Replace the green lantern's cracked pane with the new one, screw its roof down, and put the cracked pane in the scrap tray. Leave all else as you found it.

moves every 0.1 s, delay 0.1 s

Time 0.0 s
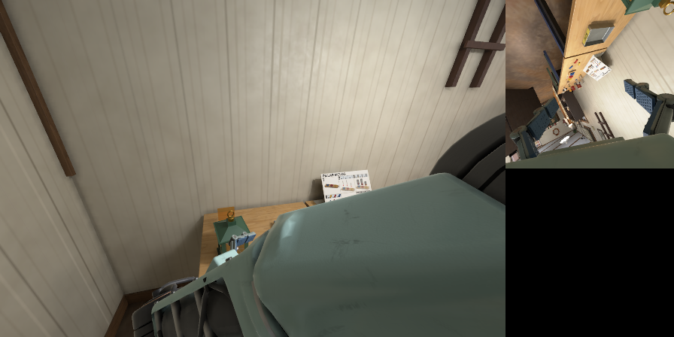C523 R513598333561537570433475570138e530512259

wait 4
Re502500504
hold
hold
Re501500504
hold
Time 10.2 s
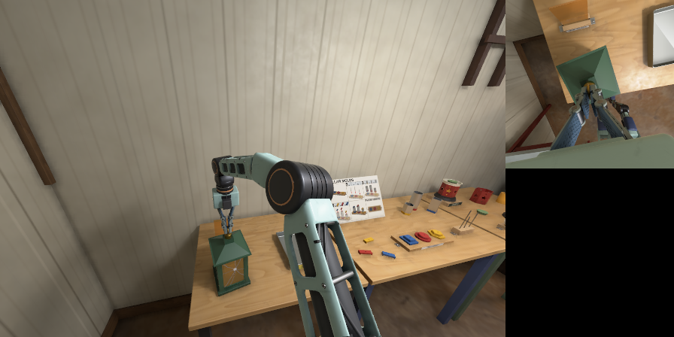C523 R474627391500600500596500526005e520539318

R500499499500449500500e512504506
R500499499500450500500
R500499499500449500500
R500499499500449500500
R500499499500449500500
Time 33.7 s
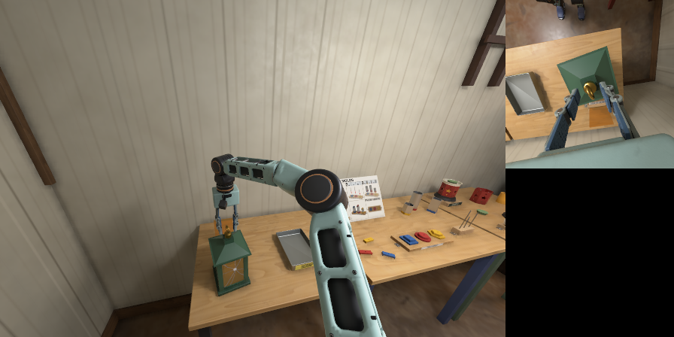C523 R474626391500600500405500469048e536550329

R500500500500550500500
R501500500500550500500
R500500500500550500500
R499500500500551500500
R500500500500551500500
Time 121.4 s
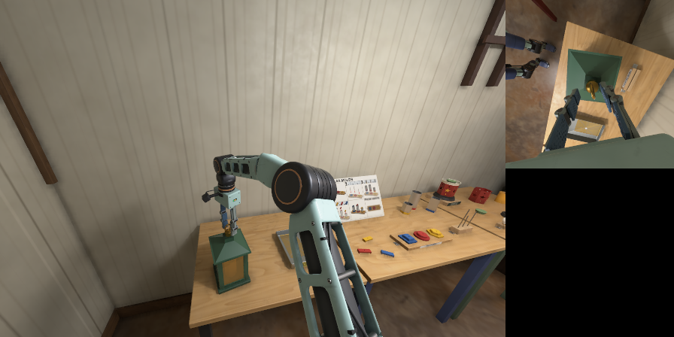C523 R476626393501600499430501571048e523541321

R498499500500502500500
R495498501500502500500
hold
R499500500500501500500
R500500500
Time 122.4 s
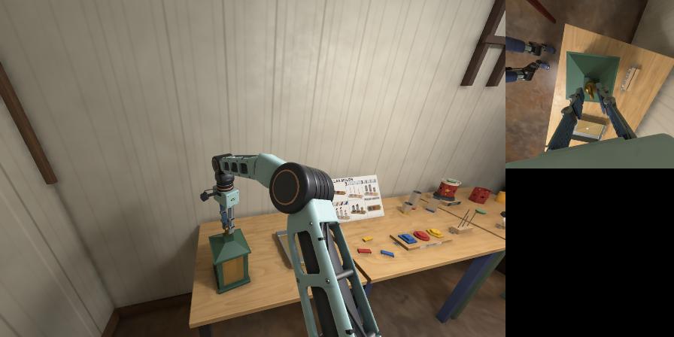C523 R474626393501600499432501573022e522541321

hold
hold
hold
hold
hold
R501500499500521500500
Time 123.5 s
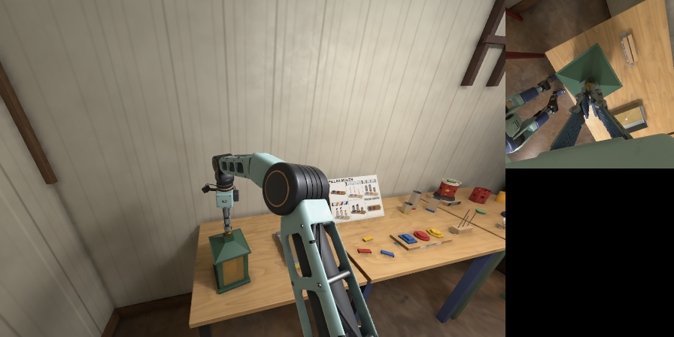C523 R474626393500600500505500600005e519540319

R501500498499551500500
R501500498500552500500
R501500498500552499500
R501500498499551500500
R501500498499551500500
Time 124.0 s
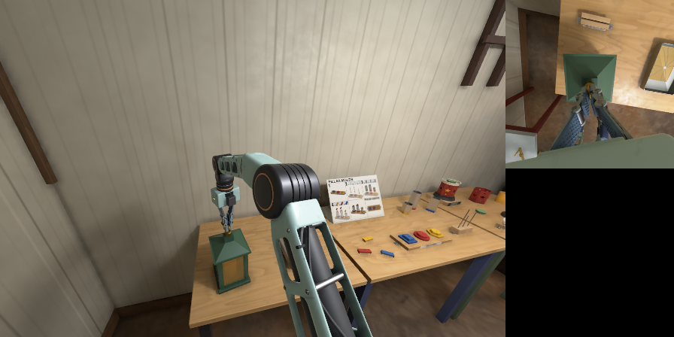C523 R474626393500600500585500553005e514539316

R501500498499551500500
R501500498499552500500
R501500498499551499500
R501501497499552499500
R500501498499552500500
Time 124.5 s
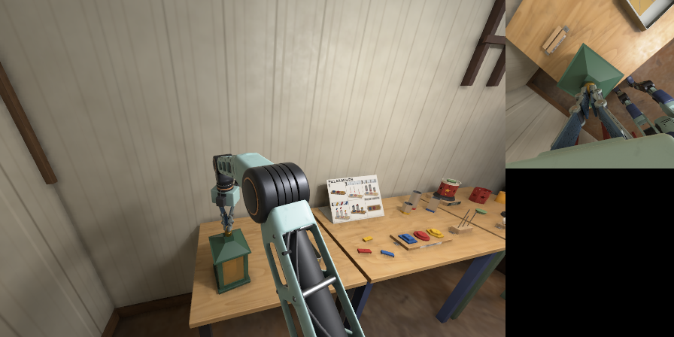C523 R474626393500600500592500461005e509538314

R500501498499551500500
R500501498499551500500
R500501498499552500500
R500501498499551500500
R500501498500551500500
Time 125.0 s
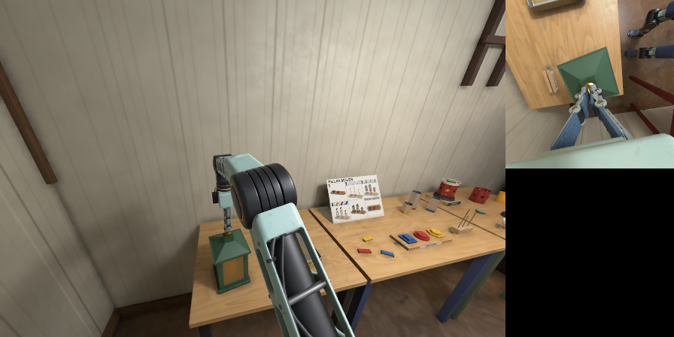C523 R474626393501600500520500402005e503539312

R500501498500553500500
R500501498500551500500
R500501498500551500500
R500501498500552500500
R500501498500548500540
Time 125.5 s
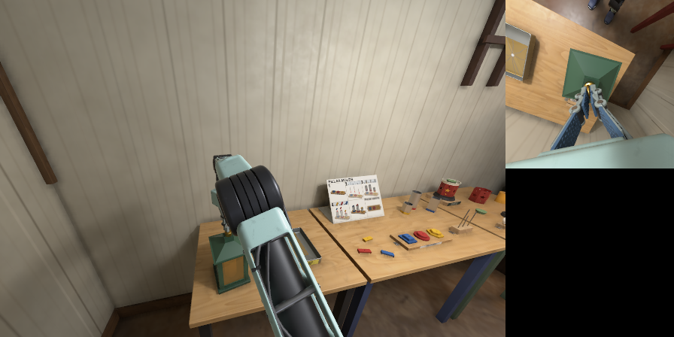C523 R474626393501600500430500428005e498540310

R500501498500528500540
R500501499500505500540
R500500500500477500537
R500500500500456500500
R501500500500447500500
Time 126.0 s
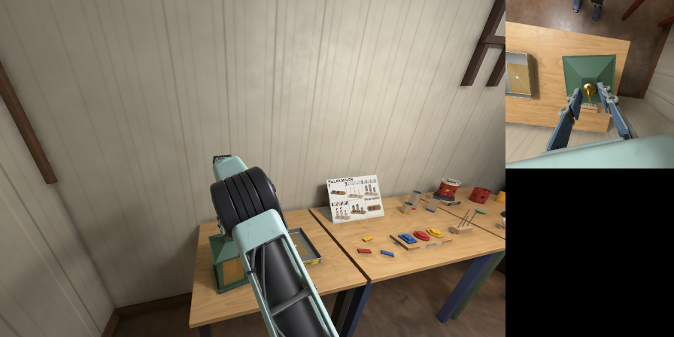C523 R474626393501600500424500435044e496540309

R501499500500445500500
R500499500500445500500
R500500500500445500500
R500500500500446500500
R500500500499445500500
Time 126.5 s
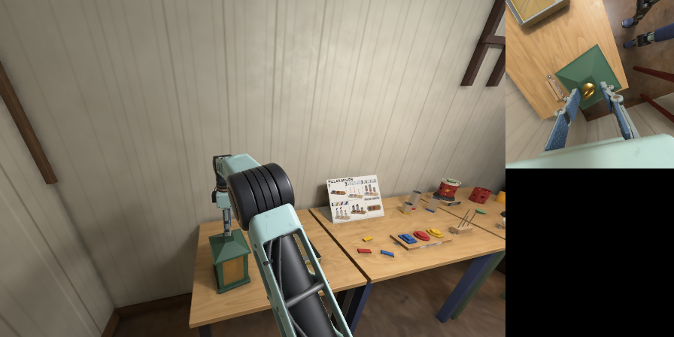C523 R474626393501600500507500400048e502539311

R500500500499445500500
R500500500500445501500
R500500500500446501500
R500500500500445500500
R500500501500445500500
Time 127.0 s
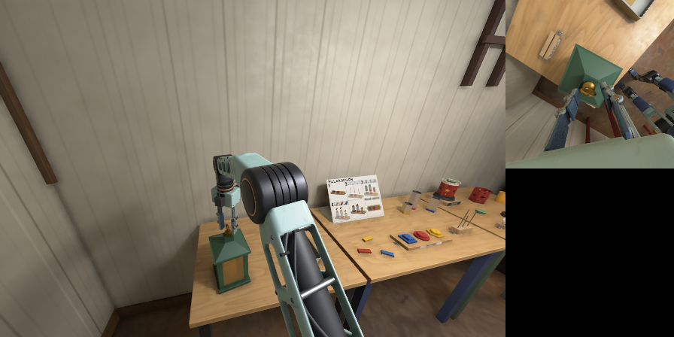C523 R474626393500600500589500455048e508538314

R500500500500445500500
R500500500500446500500
R500500500500445500500
R500500500500445500500
R500500500500445500500
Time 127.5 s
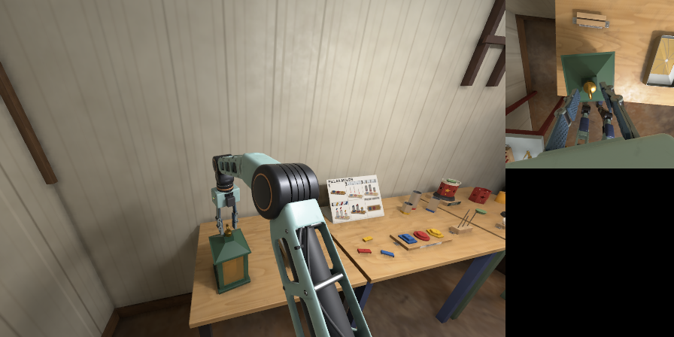C523 R474626393500600500584500554048e513539316

R500500500500445500500
R500500500500445500500
R500500500500445500500
R500500500500446500500
R500500500500446500500
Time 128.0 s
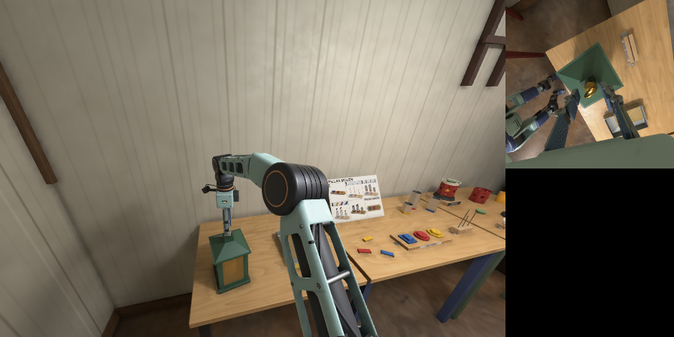C523 R474626393500600500484500599048e518540319

R500500500500446500500
R500500500500446500500
R500501500500446500500
R501500500500446500500
R500500500500448500500
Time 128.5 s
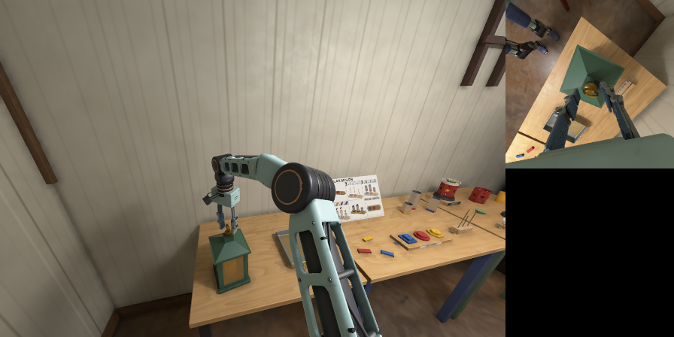C523 R474626393501600499407501537048e523542322

R500500500500468500500
R500500500500489500500
hold
R500500500500500500460
R500500500500500500460
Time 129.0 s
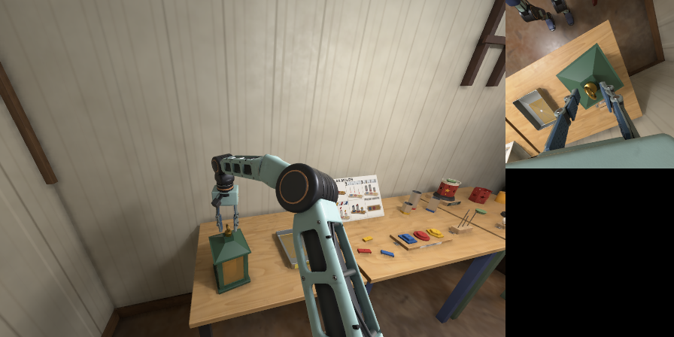C523 R474626393501600500400501499048e526543323

R500500500500500500460
R500500500500501500460
R500500500500501500469
R500500500500500500500
hold
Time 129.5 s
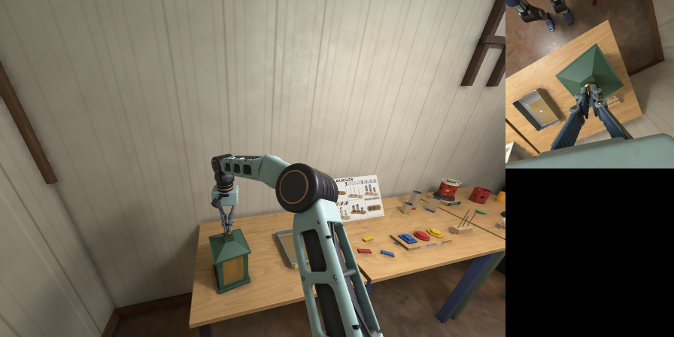C523 R474626393501600500400501499005e526543323

hold
hold
hold
R501499500500523500500
R501500500500546500500
R501500500500555500500e493497496
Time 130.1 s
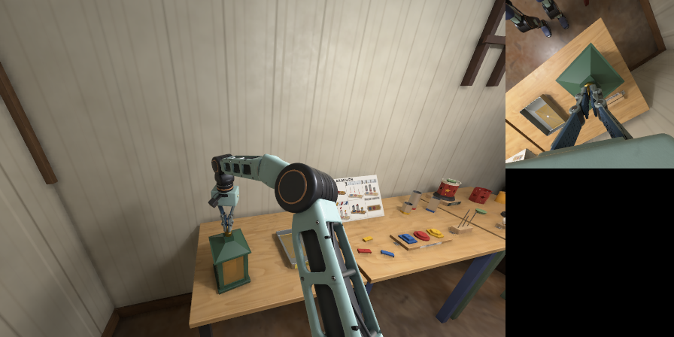C523 R474626393500600500402500522005e525543323

R501500500500557500500
R502500500499555500500
R502500500499556500500
R502500499500555499500
R502500499500555499500
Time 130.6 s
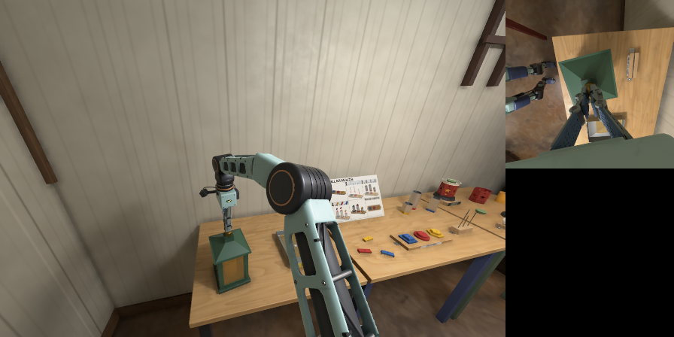C523 R474626393500600500470500595005e521541320

R503500499499557499500
R503500498499556500500
R503500498499555500500
R502500498499556499500
R502500498499555499500
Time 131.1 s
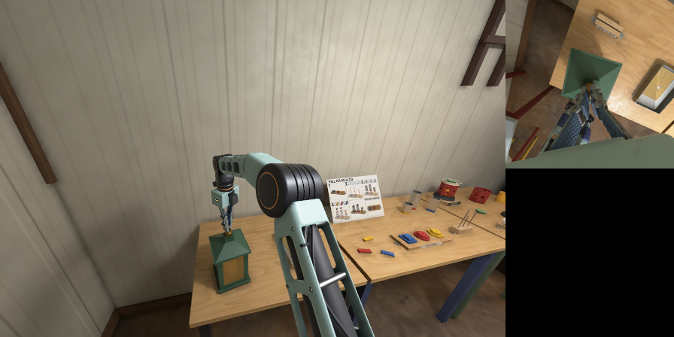C523 R474626393500600500567500574005e515539317

R502500497499556499500
R502500497499555500500
R501500497499555500500
R501500496499556499500
R500500496499556499500
